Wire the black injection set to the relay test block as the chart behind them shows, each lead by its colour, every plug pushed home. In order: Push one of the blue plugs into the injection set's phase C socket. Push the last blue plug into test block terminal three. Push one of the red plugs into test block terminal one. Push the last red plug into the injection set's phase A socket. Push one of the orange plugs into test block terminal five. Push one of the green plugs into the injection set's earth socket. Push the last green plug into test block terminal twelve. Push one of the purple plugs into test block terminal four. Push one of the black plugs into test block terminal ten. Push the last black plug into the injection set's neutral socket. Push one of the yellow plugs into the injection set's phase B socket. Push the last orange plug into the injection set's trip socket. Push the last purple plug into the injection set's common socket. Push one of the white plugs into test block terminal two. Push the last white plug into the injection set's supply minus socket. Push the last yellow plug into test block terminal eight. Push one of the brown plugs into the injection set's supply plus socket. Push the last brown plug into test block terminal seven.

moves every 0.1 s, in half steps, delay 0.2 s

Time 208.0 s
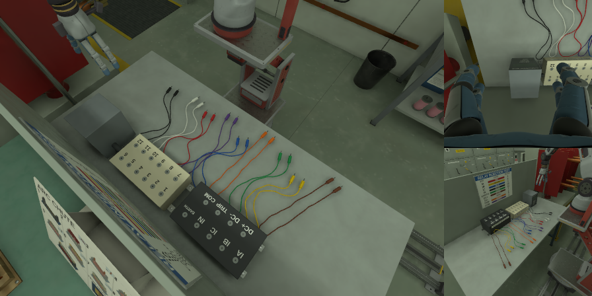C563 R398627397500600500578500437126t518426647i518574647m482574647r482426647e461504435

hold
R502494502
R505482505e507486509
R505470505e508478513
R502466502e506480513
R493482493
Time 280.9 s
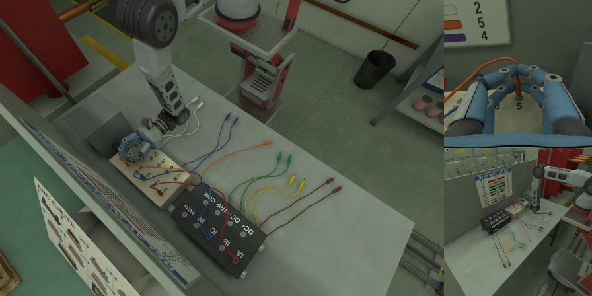C563 R416678333437499422422503563000t518495642i518504643m482510644r482490644e455583380

R502518502
R502518502
R500520502
R502518502
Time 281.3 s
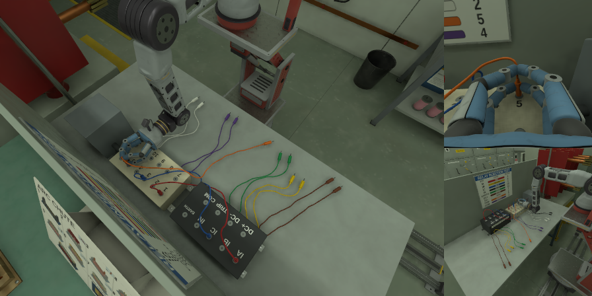C563 R416679333437499422422503563000t518495642i518504643m482510644r482490644e455585380

hold
hold
R502512502
R500508502t500518489i500471480m500467478r500534478
R500506500t500499499i500495496m500490495r500511495
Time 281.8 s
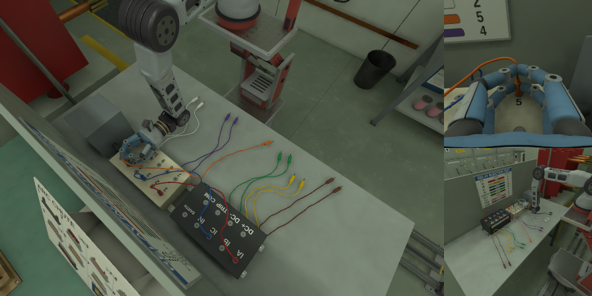C563 R416680333437499422422503563000t518495642i518504643m482510644r482490644e455586380

R500504500t500481504i500518503m500513502r500488502
R502502502t500478504i500524504m500518502r500482502
R505500507t500480503i500523504m500519502r500480502
R517494521t500492501i500512502m500511501r500489501
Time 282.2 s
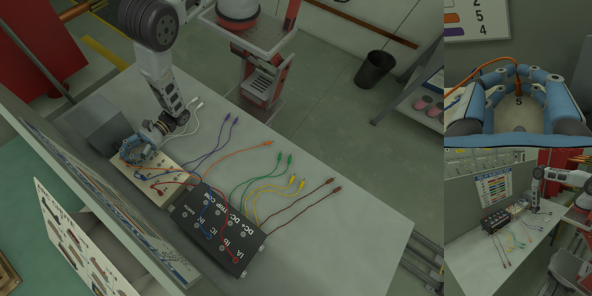C563 R416680333437500422422503563021t519480646i518516645m482519645r482482645e455585380

R531492535500498498500m500503500r500497500
R549484550505496491500t500501500i500501500m500499500r500501500
R562476558513494484500
R567468552518494476500
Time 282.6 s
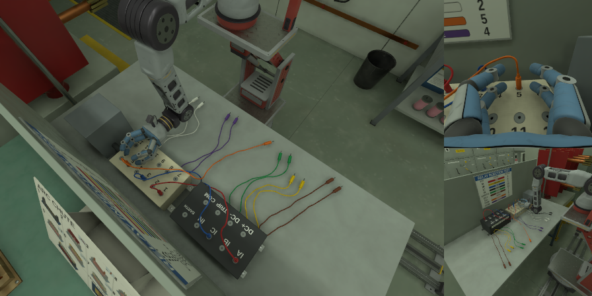C563 R422679339438503422422505562040t519472647i518528647m482529646r482471646e455582379

R567470540520492471500
R567472528521492469500
R568474520520492471500
R571476514522490471500
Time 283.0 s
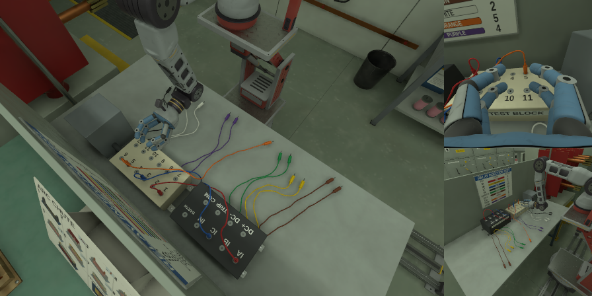C563 R434674348444522420420510559040t519472647i518528647m482528646r482472646e458570379

R573478511522490471500
R576482507522490471500
R578484503524488471500
R581486502526488474500
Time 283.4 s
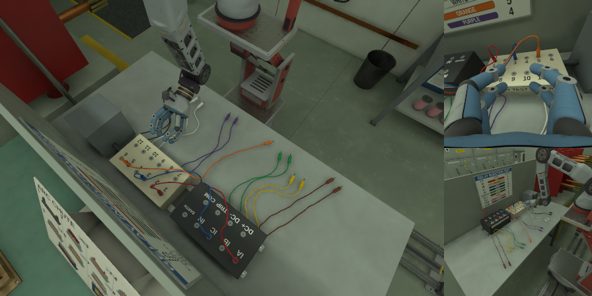C563 R449669351456545422419518556040t519472647i518528647m482528646r482472646e466551381

R583488498526488474500
R590492495528488476500
R594494494529488478500
R600498492531486480500
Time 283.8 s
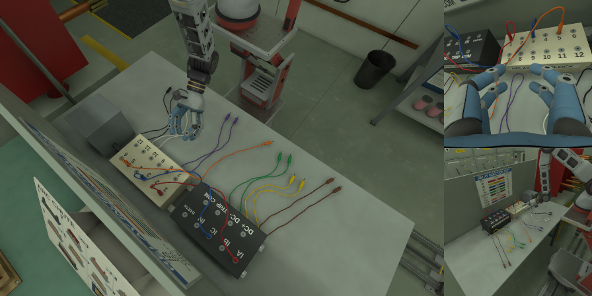C563 R470667352474568431419523553040t519472647i518528647m482528646r482472646e482531385

R600500490531486482500
R603504487533486485500
R605506485532484487500
R607510485532484489500
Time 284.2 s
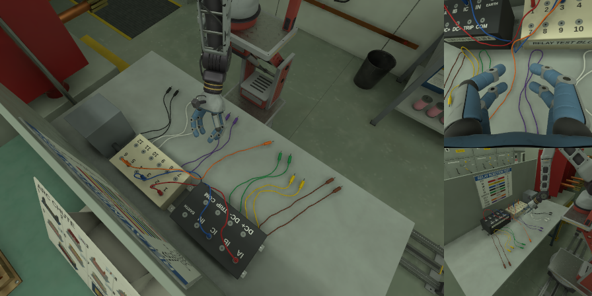C563 R488668351488582444417522551040t519472647i518528647m482528646r482472646e495523387

R605514485532486490500
R605518485529486492500
R605520485529486494500
R606524483529484498500
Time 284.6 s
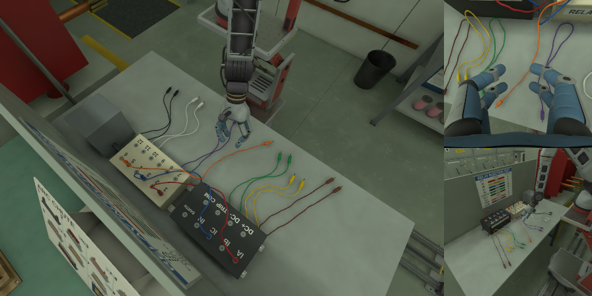C563 R513671348499594465413516546040t519472647i518528647m482528646r482472646e514519388

R604530483529486498500
R602534483526488500500
R602540483526488504500
R600548482523488505500
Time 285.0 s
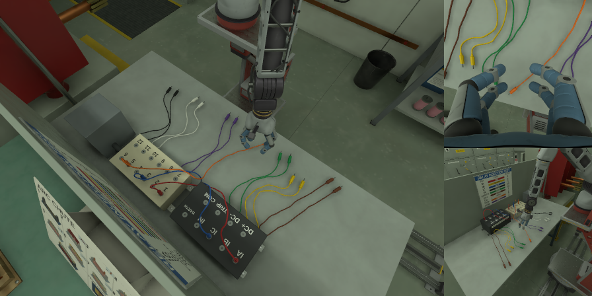C563 R534677346503599485409508540040t519472647i518528647m482528646r482472646e528525385

R589556485522490503500
R568558490514492502500
R546554493504494499500
R523542497500496498500
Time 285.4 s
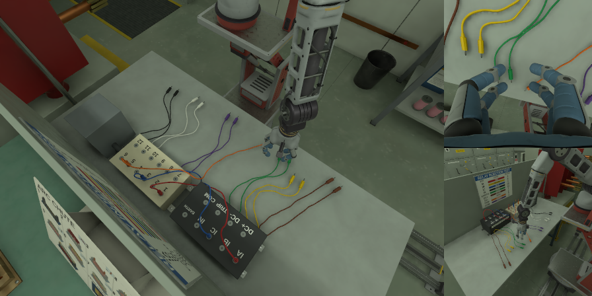C563 R551687343500600499406500534040t519472647i518528647m482528646r482472646e539535381

R510528499
R504514499
R500506498
R498502500
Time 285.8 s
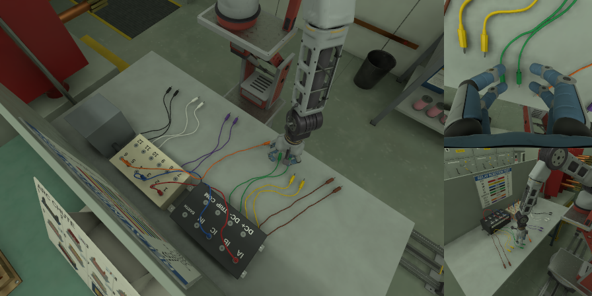C563 R556694343500600501405500531040t519472647i518528647m482528646r482472646e544544378

hold
hold
hold
R498510502t500503500i500497500m500497500r500503500
R498518502t500505500i500495500m500496500r500504500
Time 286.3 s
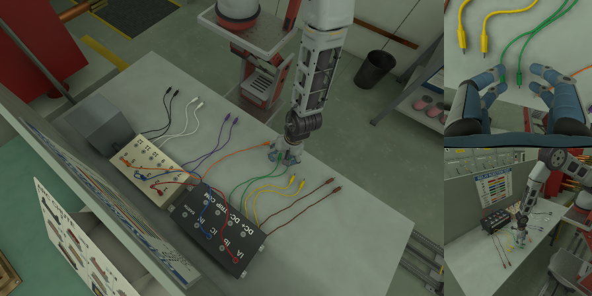C563 R556695343500600500405500532040t519472647i518528647m482528646r482472646e544545377

R498524502500502500500t500505500i500495500m500496500r500504500
R500524500t500505500i500495500m500496500r500504500
R500526500t500504500i500495500m500496500r500504500
R500526500m500496500r500504500
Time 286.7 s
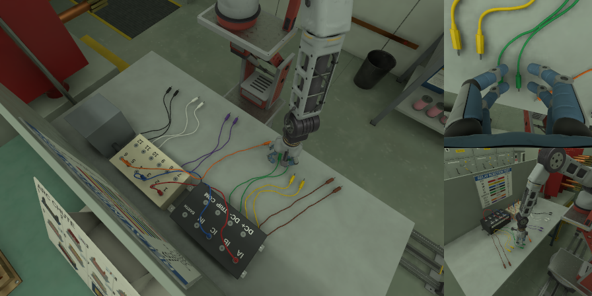C563 R556699343500600500405500532029t519478646i518523647m482524646r482476646e545548376

R500522500t500503499i500495499m500496499r500505499
R500520500t500511496i500485494m500485495r500515495
R500520500t500500501i500501500m500499500r500501500
R500522500t500502500i500496500m500496500r500504500
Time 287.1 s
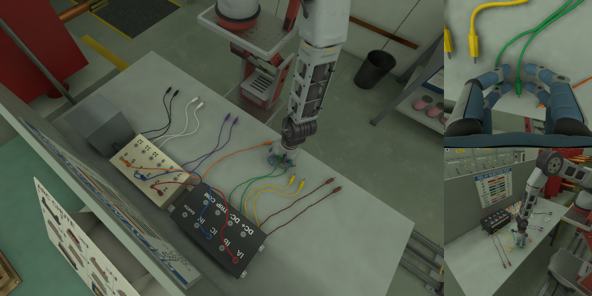C563 R556704343500600500405500532020t519482646i518517646m482519646r482481646e545552374

Rt500502500i500495499m500495499r500504499
Rt500500501i500497500m500498500r500502500
Rt500499501i500500501m500500501r500500501
Rt500498502i500503502m500501502r500498502
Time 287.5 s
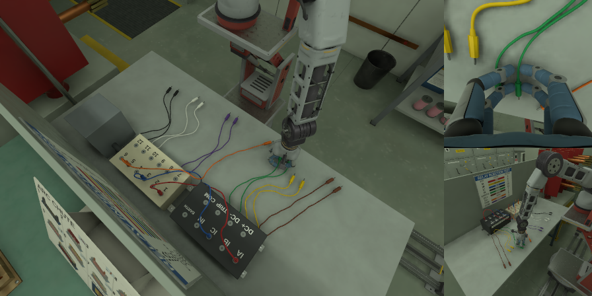C563 R556704343501600500405501532005t518488643i518509643m482513643r482488643e545553374

Rt500500502i500500501m500498501r500502501
Rt500511496i500485493m500483494r500517493
Rt500522488i500470480m500467481r500532481
Rt500528483i500463472m500459472r500541472
hold
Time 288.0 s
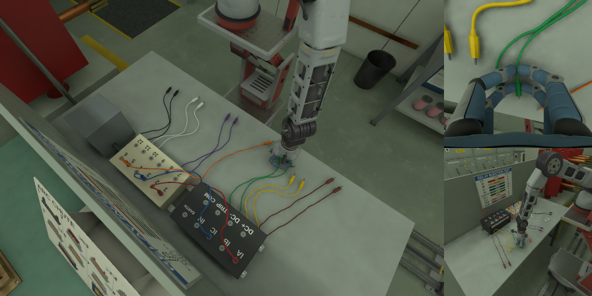C563 R556704343501600500405501532000t518491643i518505642m482511643r482489643e545553374

R495506503
R495492503i500466474
R492472501
R488446496500502502500t500526483r500540471
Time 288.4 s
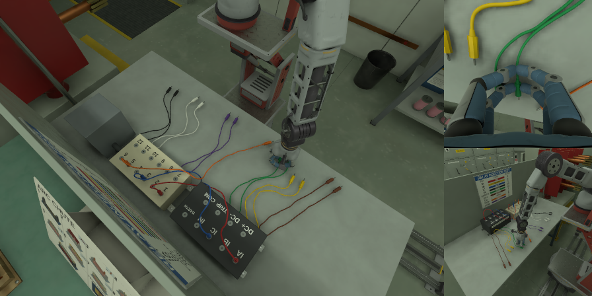C563 R555704343501600500405500532000t518492643i518504642m482510643r482489644e545552374

R473422490496504499500m500460472r500540471
R460406484492506499500
R444404480484506496500
R437410477477504495500
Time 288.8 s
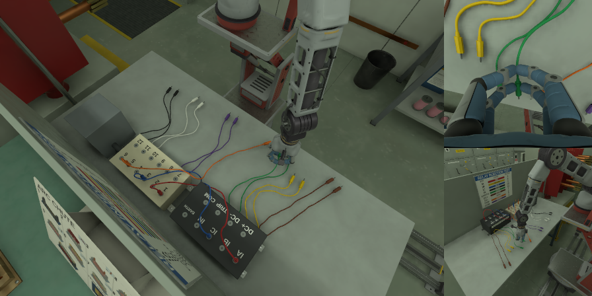C563 R550689341501600497406502535000t518492643i518504642m482510643r482490644e540539378

R425420471470504496500m500460471
R422426468466504497500
R420434464464502499500
R419440462462502500500
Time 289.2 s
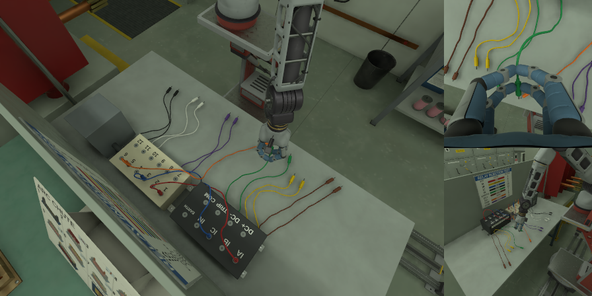C563 R536672335504597477408512536000t518492643i518503642m482510644r482490644e527524386

R417450460461502504500
R419456462461502506500
R423462460460502508500
R425466459460502508500
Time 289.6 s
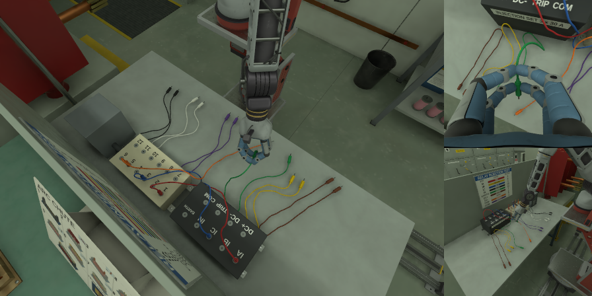C563 R520660326502587451408521533000t518492643i518503642m482510644r482490644e517517390

R429474457462502511500
R433478458462502513500
R439484461465504519500t501527483
R445488464468508524500
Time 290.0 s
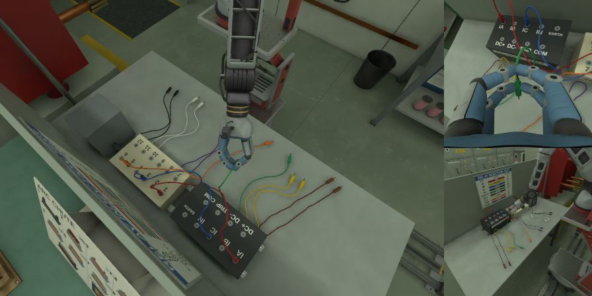C563 R506654317497573432407523528000t518492643i518503642m482510644r482489644e510518389

R451492464472510526500
R453494465474512526500i500465473r500541470
R457498463474516526500
R459502462474518526500
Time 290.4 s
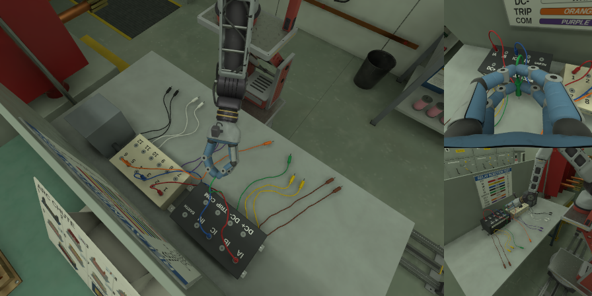C563 R494651309483555418405514529000t518492644i518504642m482510644r482490644e507524384

R459504462474518525500t501528482
R457506461472520524500
R459512460472522522500m500459471
R461518460475522521500i500464472
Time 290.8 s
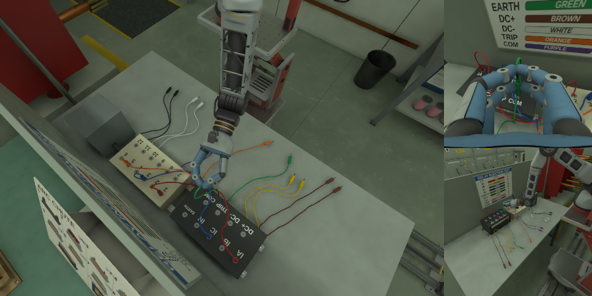C563 R484651300462532413408502540000t518492644i518504643m482510644r482490644e508539375

R461522460475524519500
R463528460475526519500m500459470
R471532465478522513500
R479534475482518510500i500464471
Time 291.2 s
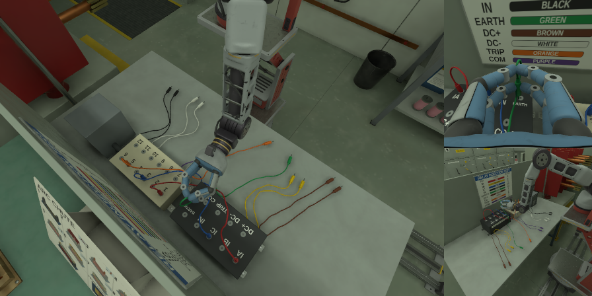C563 R476654292447512416415499553000t518492644i518504643m482510644r482489644e510552369

R486530482489512504500
R494528489r500542470
R495518495
R498512498500500502500
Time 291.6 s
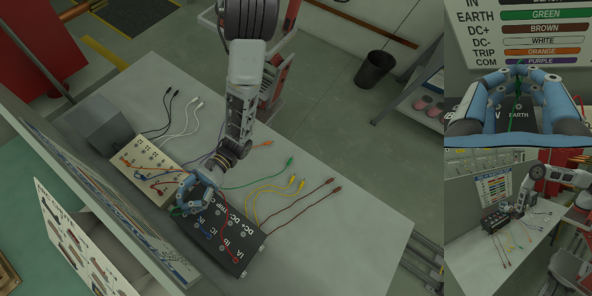C563 R471660288437500422422500563000t518494643i518504643m482510644r482489644e511568364

R500506498t500526482r500542469
R500502498500500500500
hold
hold
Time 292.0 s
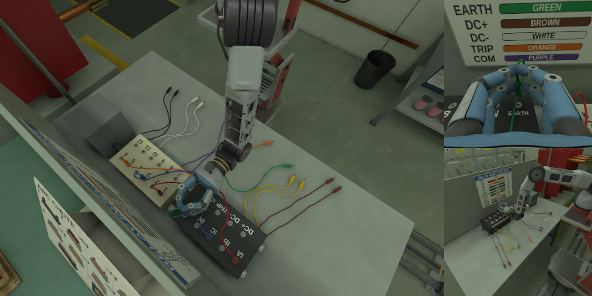C563 R471662287437500422422500563000t519494643i518504643m482510644r482489644e511572364

hold
R500502500
R500508500498500498500
R500512500497500495500
R500512500
R500512500
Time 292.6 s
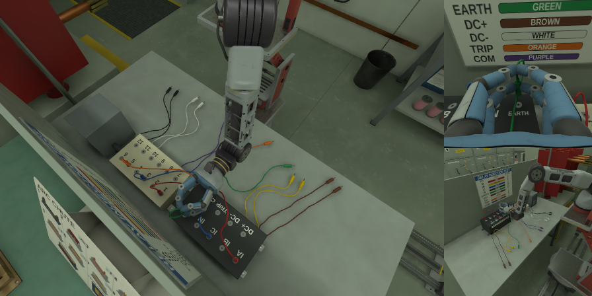C563 R471663287437500422422501563000t519494643i518504643m482510644r482490644e511572364

R500512500
R500512500
R500512500
R500512500
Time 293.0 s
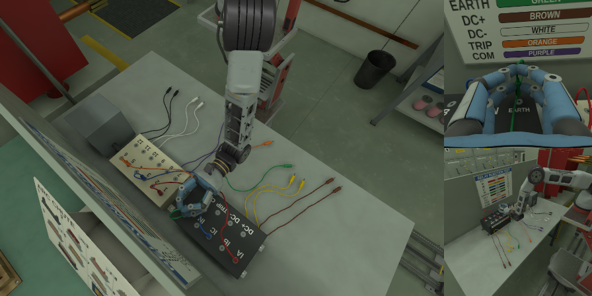C563 R471666287437500422422503563000t519494643i518504643m482510644r482490644e511575363

R500512500
R500512500
R500514502
R500518502
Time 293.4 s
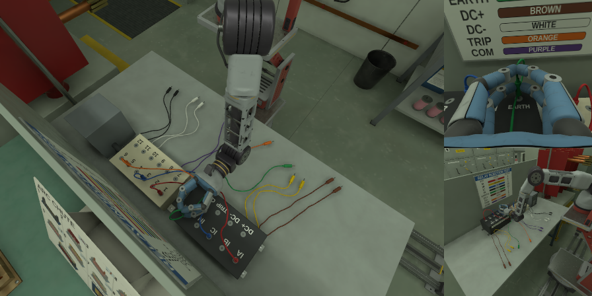C563 R471668287437500422422503563000t519494643i518504643m482510644r482490644e511577363

R502516502
R502518502
R500520502
R500524502
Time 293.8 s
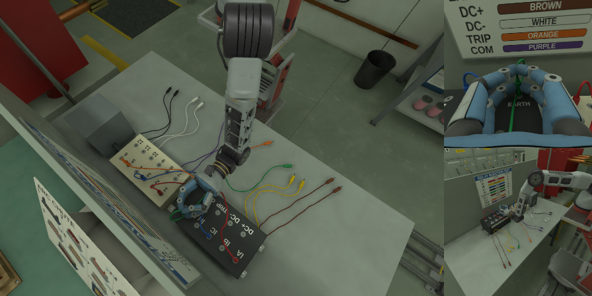C563 R471669287437499422422503563000t519494643i518504643m482510644r482490644e511579363

hold
hold
hold
R500508502
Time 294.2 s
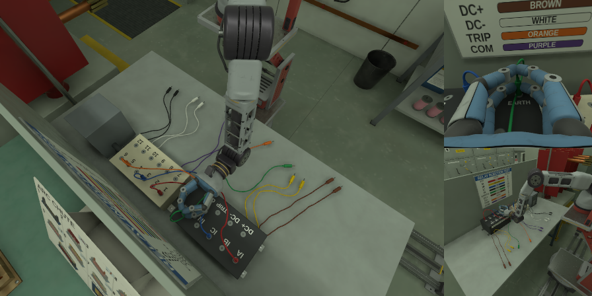C563 R471670287437499422422503563000t519494643i518504643m482510644r482490644e511580363

R500498502
R500488502
R500478500
R498472498m500459470
R498474498
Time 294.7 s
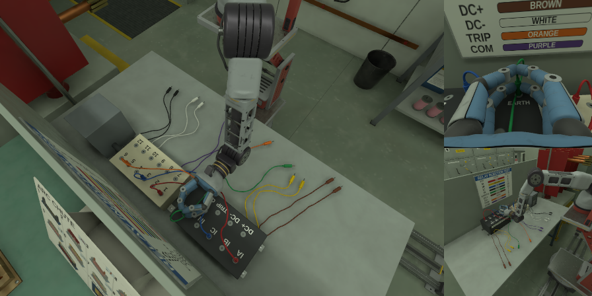C563 R471669287437500422422502563000t519494643i518504643m482510644r482490644e511577363

R500486500
hold
R500500500
hold
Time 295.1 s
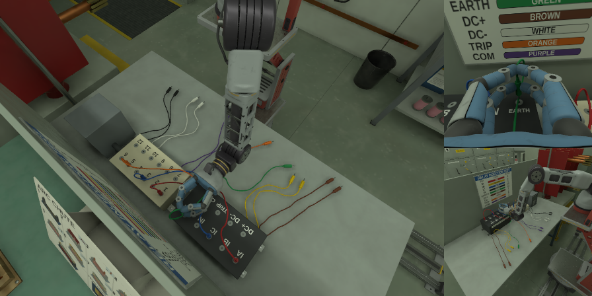C563 R471664287437500422422503563000t519494643i518504643m482510644r482490644e511574363

hold
R500500500
hold
hold
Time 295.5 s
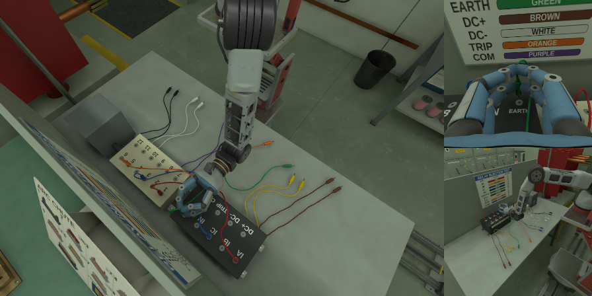C563 R471664287437500422422503563000t519494643i518504643m482510644r482490644e511574363

R500502500
R502506502
R502510502
R500512502
R500512500498500500500
R500510500
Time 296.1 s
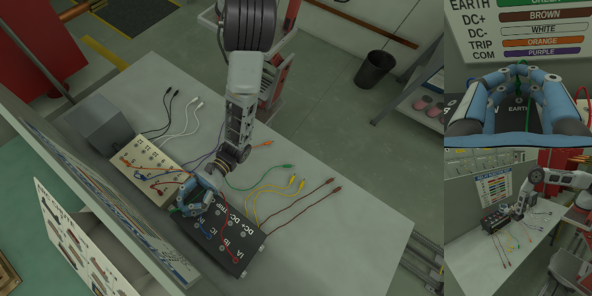C563 R471666287437500422422503563000t519494643i518504643m482510644r482490644e511575363

R500512500
R500512500
R500514500
R500516502
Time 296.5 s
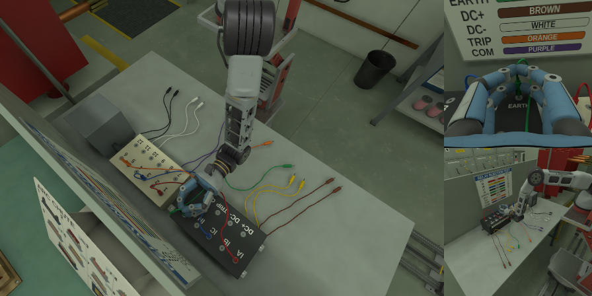C563 R471668287437499422422503563000t519494643i518504643m482510644r482490644e511578363

R500516502
R502518502
R502520502502500498500
R500522502
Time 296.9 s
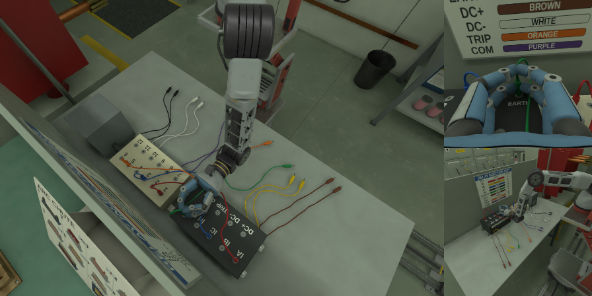C563 R471669287437499422422503563000t519494643i518504643m482510644r482490644e511579363

R500518502
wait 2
R500512502t500523485i500468476m500462474r500538474
R500508502t500507495i500487492m500481490r500519490
R500504502t500486502i500514502m500507501r500493501
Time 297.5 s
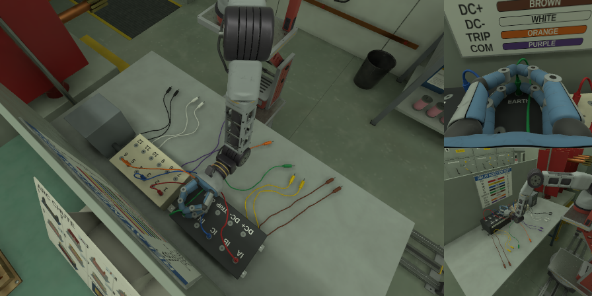C563 R471670287437499422422504563000t519494643i518504643m482510644r482490644e511580363

R500502500t500479503i500524504m500517502r500483502
R502500502t500479503i500526504m500520502r500481502
R505498507t500489502i500516503m500515502
R517496521500498500500t500497501i500506501m500505501r500491501
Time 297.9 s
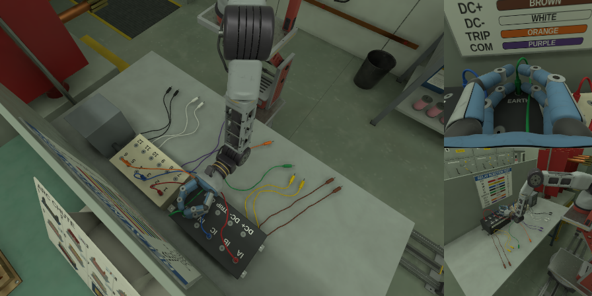C563 R471671287437500422422503563014t519482645i518513644m482516645r482484645e511580363

R529494535502494502500i500501500r500497500
R535490539509492507500r500501500
R531488537518490515500m500499500r500503500
R526488530525488522500
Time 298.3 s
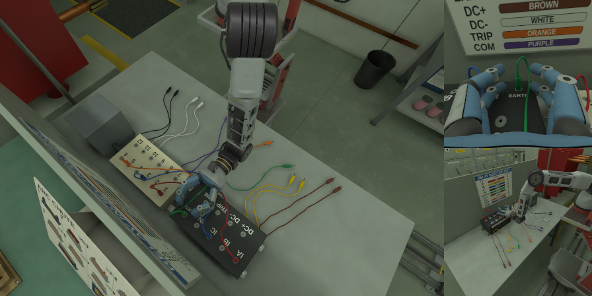C563 R475670291439500421421503561041t519472647i518528647m482529647r482469647e513578363

R521488525529488524500
R517490521528488526500
R516490516526488526500
R514492516526488526500
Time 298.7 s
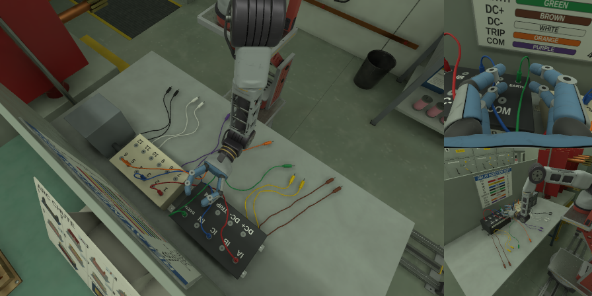C563 R480668298445505417417482553040t519472647i518528646m482528647r482472647e515570364

R516490516527488524500
R516492514527486524500
R514492514526486526500
R514492514526486526500
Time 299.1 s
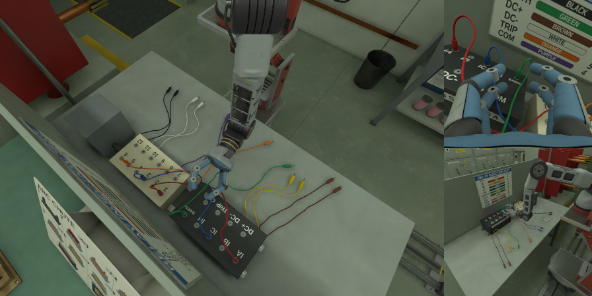C563 R484666302451512414419457540040t519472647i518528646m482528647r482472647e515564365

R514490512526484526500
R514492512525484526500
R514492512525484526500
R517494511525482526500
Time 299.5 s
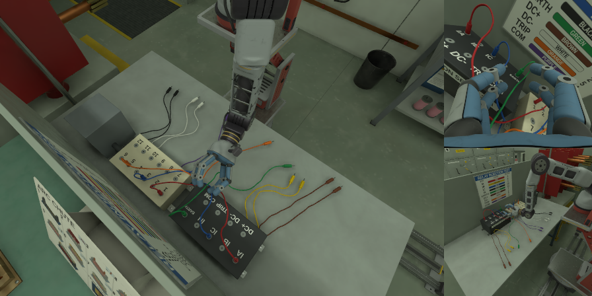C563 R488664305458521412427434519040t519472647i518528646m482528647r482472647e514556368

R514492512525482526500
R514494512525482526500
R517492511523482526500
R515494510523480524500
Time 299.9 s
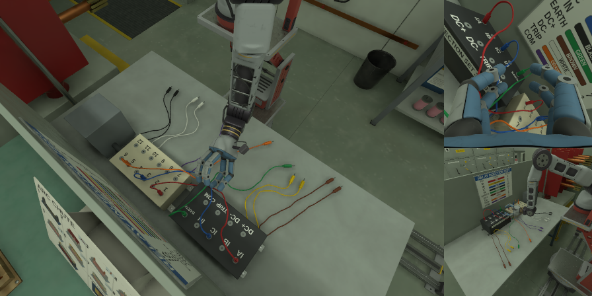C563 R491663308464529411440420498040t519472647i518528646m482528647r482472647e514549370

R515494510523478524500
R515494510523478526500
R517496511521478525500
R515494510521478523500
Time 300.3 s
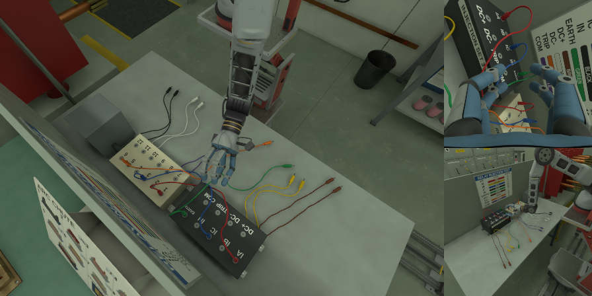C563 R494662310472537412457413477040t519472647i518528646m482528647r482472647e513543373

R515496510521478523500
R517494509521476523500
R517496509519474523500
R517496511519474523500
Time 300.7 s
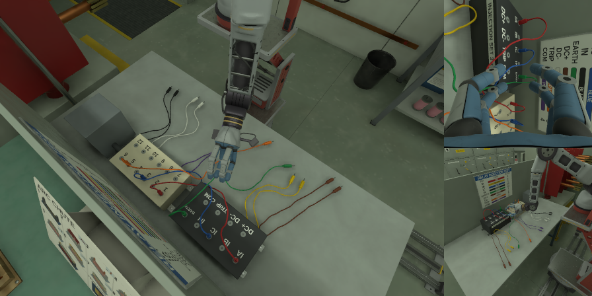C563 R497661312477545413476411461040t519472647i518528646m482528647r482472647e512539375

R517498511519474523500
R517496509517472523500
R517496509517472521500
R519498509517472521500
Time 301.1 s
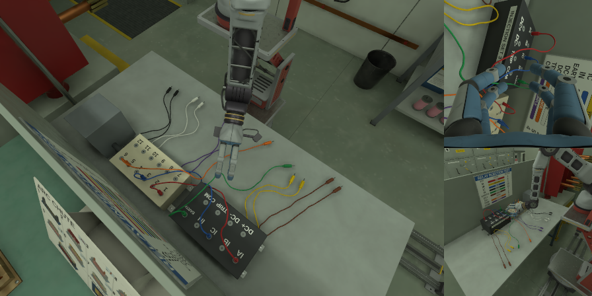C563 R502660314486554417503416445040t519472647i518528646m482528647r482472647e511532379

R519498509517470521500
R519500509515470520500
R519498509513470520500
R521500509515470522500
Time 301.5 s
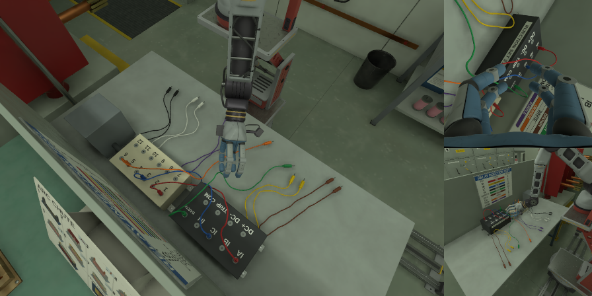C563 R506660316494562422527426439040t519472647i518528646m482528647r482472647e510528382

R519500509515472524500
R521500509513472524500
R519500509513472524500
R519502509513472524500
